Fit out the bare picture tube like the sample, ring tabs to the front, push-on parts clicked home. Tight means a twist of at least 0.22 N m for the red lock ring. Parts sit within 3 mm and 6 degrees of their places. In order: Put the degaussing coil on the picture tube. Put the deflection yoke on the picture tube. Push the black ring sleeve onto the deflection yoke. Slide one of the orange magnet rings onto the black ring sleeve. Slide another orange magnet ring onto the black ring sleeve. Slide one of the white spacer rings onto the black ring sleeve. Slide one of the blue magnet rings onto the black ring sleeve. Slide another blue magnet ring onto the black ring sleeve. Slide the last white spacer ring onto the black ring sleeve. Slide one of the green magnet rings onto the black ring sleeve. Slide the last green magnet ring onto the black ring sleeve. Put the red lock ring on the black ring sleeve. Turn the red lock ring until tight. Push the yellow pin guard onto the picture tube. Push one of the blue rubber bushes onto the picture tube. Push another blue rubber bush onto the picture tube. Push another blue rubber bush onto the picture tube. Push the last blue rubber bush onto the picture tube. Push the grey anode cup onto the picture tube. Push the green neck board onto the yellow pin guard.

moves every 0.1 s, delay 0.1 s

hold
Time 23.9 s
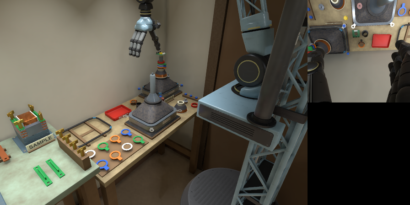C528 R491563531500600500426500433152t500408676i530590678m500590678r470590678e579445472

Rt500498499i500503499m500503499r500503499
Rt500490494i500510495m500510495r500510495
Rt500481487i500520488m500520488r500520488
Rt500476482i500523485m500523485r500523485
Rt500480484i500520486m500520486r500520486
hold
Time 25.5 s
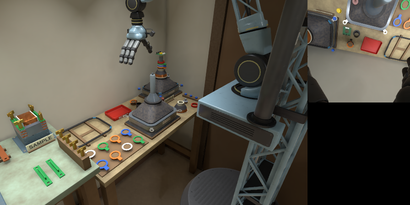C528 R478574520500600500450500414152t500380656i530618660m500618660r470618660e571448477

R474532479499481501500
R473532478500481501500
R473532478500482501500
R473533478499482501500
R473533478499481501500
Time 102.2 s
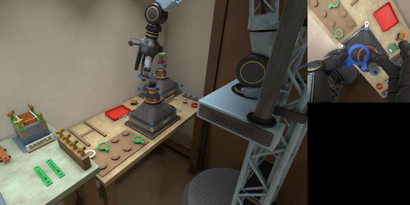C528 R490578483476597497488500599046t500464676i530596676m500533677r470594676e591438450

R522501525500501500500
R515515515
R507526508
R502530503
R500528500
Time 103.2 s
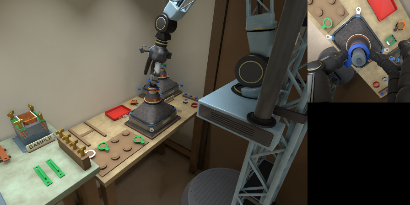C528 R499592493476597497489500599046t500464676i530596676m500533677r470594676e585440457

R501500500500499500500
R501501500t500510498i500502499m500485497r500504499
R501503500500499500500t500515496m500477494
R500506500t500516496i500500499m500477493r500501500
R500510500t500516496i500499500m500476493
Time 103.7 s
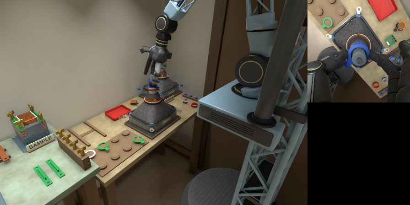C528 R499593493476597497488500599045t500465676i530597676m500533678r470598675e585440458

R500513500i500498500m500477493r500497501
R500514500
R500512500t500515496m500478494
R500507500
hold
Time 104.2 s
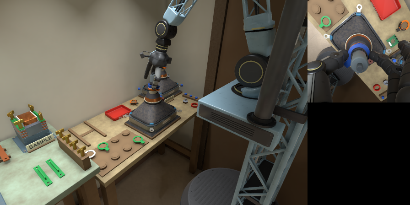C528 R499599493476597497488500599044t500465676i530595676m500533678r470595676e580442462

R501500500
Rt500514496i500500501m500479494
Rt500510498m500484496
Rt500504499i500499500m500495499
R500499500t500499500i500499500m500500501
Rm500501500
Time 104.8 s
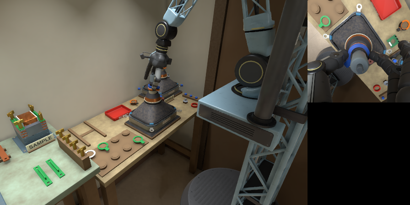C528 R499599493476597497488500599045t500465676i530595676m500533678r470595676e580442462

Rt500499500
Rt500499500m500500499
R500498500t500497500i500503499m500502499r500502499
R499490500500499500500t500492500i500512494m500507500r500511494
R496483499500496500500t500492500i500517491m500507500r500520489
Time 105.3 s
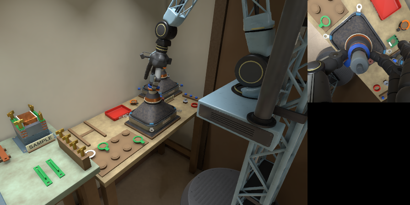C528 R499599493476597497488500599051t500462676i530596676m500536678r470595676e582441461

R488483496500486500500t500494500i500517490r500520488
R480488493500476500500i500516489m500502500r500518488
R475496491500470499500t500499500i500514490r500512491
R475502487500467499500i500510492r500508494
R476506484500467499500i500506495
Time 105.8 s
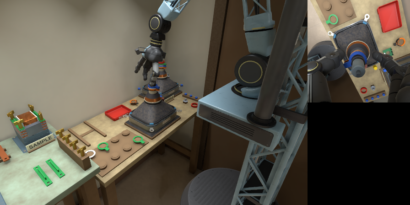C528 R492592490479597490457500590063t500456676i530618662m500542678r470621661e580442463

R477508482501467499500r500501499
R478510481501467499500
R478512480501467499500r500501499
R479513480502468499500r500503497
R480513479502468499500r500503497
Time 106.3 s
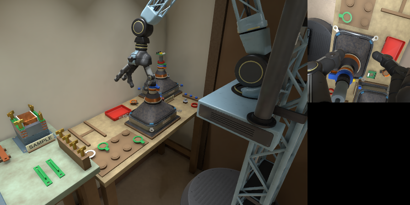C528 R479597480491598482412500547063t500456676i530624657m500542678r470622659e566448474

R480513478502468500500
R479513479502468500500r500503497
R479514478503467501500
R480515478503467501500
R480514478502468501500
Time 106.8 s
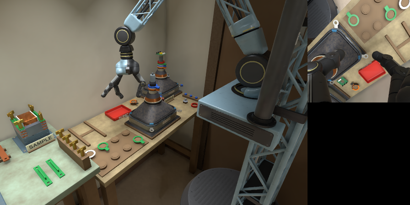C528 R468604469502599485401500487063t500456676i530624657m500542678r470622659e551457479

R480514478502468501500
R480515478502468502500e474519504
R480515478502468502500
R481515478502467503500
R480516478502467503500
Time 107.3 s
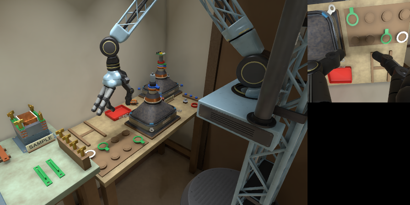C528 R456613456508599493432500427063t500456676i530624657m500542678r470622659e533469481

R481516477501468503500
R481516479501468503500
R481517478500468503500
R481517478500468503500
R481518478500467503500
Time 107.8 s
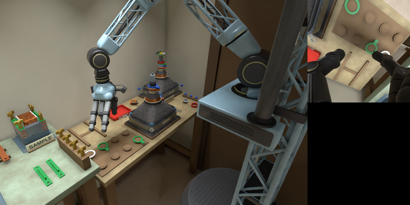C528 R445623444506600499487500401063t500456676i530624657m500542678r470622659e520481481

R481517477500467503500
R481518477499468503500
R480518477499468503500
R479519477499467502500
R479520476499467502500
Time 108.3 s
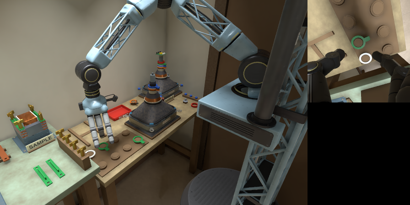C528 R435631433502600501542500409063t500456676i530624657m500542678r470622659e511491480

R479523476499468501500
R480524477499471501500e478536497
R486525484499480501500e483530497
R493522491500490501500e489520497
R497512497500496501500e495509498
